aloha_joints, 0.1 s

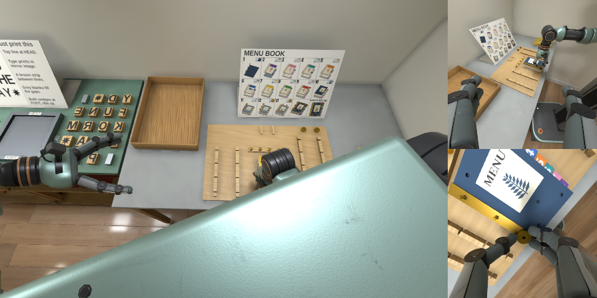R joints -31 -1 122 -1 -91 166, 246 -237 76, 0 -1 -100, -97 -24 0, 18, tips 0 -17 145, 12 18 146, -12 18 146. L joints -2 37 122 96 -85 30, 381 144 355, 0 -87 -50, -100 0 0, 126, tips 0 75 145, 12 -74 147, -12 -74 147. Torso joints 875. Base. Camera 109 -22 816, 41 -17 -90, -37 -93 0
[-0.030, 0.652, 2.125, 1.674, -1.489, 0.523, 1.00, 0.000, 0.075, 0.145, 0.012, -0.074, 0.147, -0.012, -0.074, 0.147, -0.543, -0.012, 2.130, -0.017, -1.587, 2.891, 0.14, 0.000, -0.017, 0.145, 0.012, 0.018, 0.146, -0.012, 0.018, 0.146, 0.875, 0.000, 0.000, 0.000]

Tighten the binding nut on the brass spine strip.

[-0.030, 0.651, 2.125, 1.673, -1.490, 0.524, 1.00, 0.000, 0.075, 0.145, 0.012, -0.074, 0.147, -0.012, -0.074, 0.147, -0.546, -0.013, 2.143, -0.014, -1.595, 2.547, 0.17, 0.000, -0.019, 0.145, 0.012, 0.018, 0.146, -0.012, 0.019, 0.146, 0.875, 0.000, 0.000, 0.000]
